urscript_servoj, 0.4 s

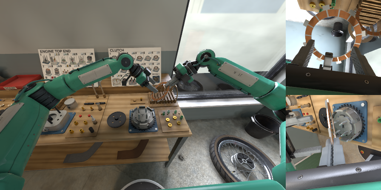R joints 83 56 -69 105 -61 71 48, 569 -177 238, 1 71 -71, -1 -71 -71, 2. L joints 87 22 -75 96 103 -61 -20, 574 -101 234, -1 -71 -71, 100 -2 0, 72. Torso joints 557. Base. Camera 140 -7 548, 76 -5 -65, -7 -100 0
servoj([1.4468, 0.9823, -1.1972, 1.8268, -1.0610, 1.2473, 0.8379]) # right
rq_move(250) # right
servoj([1.5137, 0.3910, -1.3026, 1.6761, 1.7896, -1.0705, -0.3505]) # left
rq_move(87) # left
set_torso([0.557])
set_base([0.000, 0.000, 0.0000])

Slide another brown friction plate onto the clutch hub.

rq_move(255) # right
servoj([1.5102, 0.3868, -1.3063, 1.6772, 1.7826, -1.0653, -0.3464]) # left
set_base([0.000, 0.000, -0.0002])
